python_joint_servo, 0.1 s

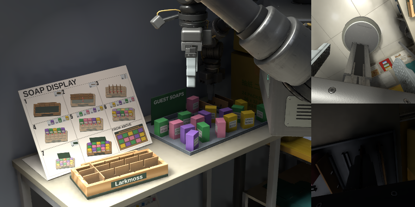R joints 66 79 -117 49 -45 26 -64, 271 -810 46, 1 -1 -100, -70 -72 0, 2. L joints 129 10 -86 131 -69 35 -140, 313 51 428, 0 0 -100, 0 -100 0, 110. Torso joints 872. Base. Camera 260 1253 821, 11 -92 -36, -99 -11 -2
right.servo_j([1.160, 1.384, -2.043, 0.851, -0.783, 0.459, -1.115])
right.gripper.move(0.002)
left.servo_j([2.255, 0.168, -1.494, 2.289, -1.212, 0.617, -2.447])
left.gripper.move(0.110)
torso.move(0.872)
base.move(0.000, 0.000, 0.000)

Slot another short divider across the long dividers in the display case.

right.servo_j([1.194, 1.395, -2.044, 0.860, -0.822, 0.445, -1.140])
right.gripper.move(0.000)
left.servo_j([2.256, 0.168, -1.493, 2.290, -1.212, 0.617, -2.446])
